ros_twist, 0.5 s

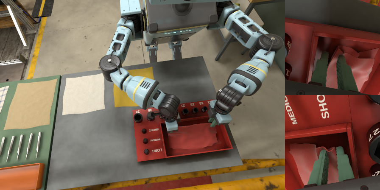R 666 -130 31, 26 8 -96, -97 0 -26, 16. L 667 86 31, 27 -7 -96, 96 0 27, 16. Base. Camera 798 -249 775, -42 0 -91, 13 99 -6

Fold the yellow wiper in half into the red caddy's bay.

right_twist: {linear: {x: -0.005, y: 0.001, z: 0.035}, angular: {x: 0.00, y: 0.02, z: -0.02}}
right_gripper: {position: 0.016}
left_twist: {linear: {x: -0.008, y: 0.001, z: 0.036}, angular: {x: 0.00, y: 0.03, z: 0.00}}
left_gripper: {position: 0.016}
cmd_vel: {linear: {x: 0.000, y: 0.000}, angular: {z: 0.000}}
